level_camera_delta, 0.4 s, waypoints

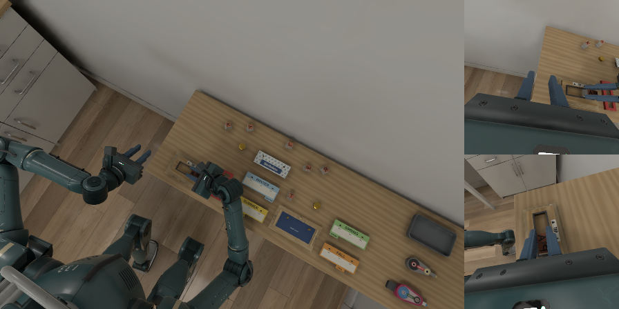R -138 967 143, -66 66 36, 48 0 88, 18. L -289 886 201, 37 65 67, 88 0 -48, 29. Base. Camera 1014, 0 98 21, 100 0 0

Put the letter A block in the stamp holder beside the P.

R500500500500500500511 L500500500
